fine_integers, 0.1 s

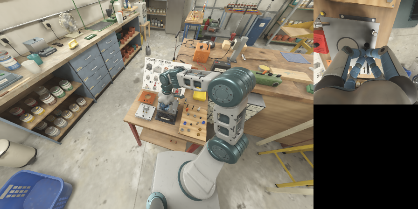R 451 186 142, 0 0 -100, -67 75 0, 8, tips 0 -13 157, 14 0 157, 0 14 157, -14 0 157. Base. Camera 13 175 748, 60 10 -80, 16 -99 0
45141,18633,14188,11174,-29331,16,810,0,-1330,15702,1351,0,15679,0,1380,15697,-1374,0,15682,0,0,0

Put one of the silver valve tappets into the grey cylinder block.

45144,18638,14279,11174,-29331,17,1228,0,-1630,15702,1651,0,15679,0,1680,15696,-1674,0,15682,-2,0,0
